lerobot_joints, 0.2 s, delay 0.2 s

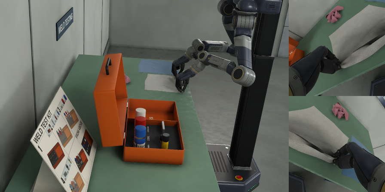R joints -2 -20 -19 113 -20 -60 23, 356 -107 15, 0 1 -100, 100 0 0, 0, tips 17 42 124, 28 50 126, 4 48 124, -10 42 56, -22 42 51. L joints 84 36 -138 115 -10 -69 66, 352 124 16, 0 0 -100, -100 0 0, 0, tips 13 -36 125, 21 -48 125, 4 -49 126, -9 -41 57, -21 -41 52. Torso joints 636. Base. Camera 636 2134 837, -3 -92 -40, -100 0 7
{"right_j1.pos": -2.4, "right_j2.pos": -19.6, "right_j3.pos": -18.8, "right_j4.pos": 113.0, "right_j5.pos": -19.5, "right_j6.pos": -59.9, "right_j7.pos": 23.1, "right_grip.pos": 0, "right_thumb_x.pos": 17.1, "right_thumb_y.pos": 42.5, "right_thumb_z.pos": 124.3, "right_index_x.pos": 28.2, "right_index_y.pos": 50.5, "right_index_z.pos": 125.7, "right_middle_x.pos": 4.5, "right_middle_y.pos": 48.0, "right_middle_z.pos": 124.2, "right_ring_x.pos": -10.3, "right_ring_y.pos": 41.9, "right_ring_z.pos": 56.1, "right_little_x.pos": -22.0, "right_little_y.pos": 42.0, "right_little_z.pos": 50.9, "left_j1.pos": 83.6, "left_j2.pos": 36.3, "left_j3.pos": -137.5, "left_j4.pos": 114.6, "left_j5.pos": -9.7, "left_j6.pos": -68.5, "left_j7.pos": 65.7, "left_grip.pos": 0, "left_thumb_x.pos": 12.8, "left_thumb_y.pos": -36.3, "left_thumb_z.pos": 125.4, "left_index_x.pos": 20.6, "left_index_y.pos": -48.4, "left_index_z.pos": 124.9, "left_middle_x.pos": 4.5, "left_middle_y.pos": -48.6, "left_middle_z.pos": 125.6, "left_ring_x.pos": -9.5, "left_ring_y.pos": -40.9, "left_ring_z.pos": 57.1, "left_little_x.pos": -21.2, "left_little_y.pos": -40.7, "left_little_z.pos": 51.6, "t1.pos": 635.7, "forward.pos": 0.0, "left.pos": 0.0, "turn_left.pos": 0.0}

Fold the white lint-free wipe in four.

{"right_j1.pos": -2.2, "right_j2.pos": -16.2, "right_j3.pos": -19.1, "right_j4.pos": 116.2, "right_j5.pos": -17.7, "right_j6.pos": -66.4, "right_j7.pos": 21.1, "right_grip.pos": 0, "right_thumb_x.pos": 18.6, "right_thumb_y.pos": 68.3, "right_thumb_z.pos": 112.4, "right_index_x.pos": 20.4, "right_index_y.pos": 37.4, "right_index_z.pos": 120.1, "right_middle_x.pos": 5.0, "right_middle_y.pos": 38.1, "right_middle_z.pos": 118.6, "right_ring_x.pos": -10.1, "right_ring_y.pos": 43.3, "right_ring_z.pos": 55.6, "right_little_x.pos": -21.6, "right_little_y.pos": 42.0, "right_little_z.pos": 50.7, "left_j1.pos": 80.9, "left_j2.pos": 35.1, "left_j3.pos": -129.9, "left_j4.pos": 117.4, "left_j5.pos": -4.5, "left_j6.pos": -73.1, "left_j7.pos": 59.7, "left_grip.pos": 0, "left_thumb_x.pos": 17.9, "left_thumb_y.pos": -66.6, "left_thumb_z.pos": 112.7, "left_index_x.pos": 19.3, "left_index_y.pos": -34.3, "left_index_z.pos": 119.4, "left_middle_x.pos": 5.1, "left_middle_y.pos": -35.4, "left_middle_z.pos": 118.0, "left_ring_x.pos": -10.1, "left_ring_y.pos": -43.5, "left_ring_z.pos": 55.6, "left_little_x.pos": -21.2, "left_little_y.pos": -41.5, "left_little_z.pos": 50.7, "t1.pos": 635.6, "forward.pos": 0.0, "left.pos": 0.2, "turn_left.pos": 0.0}
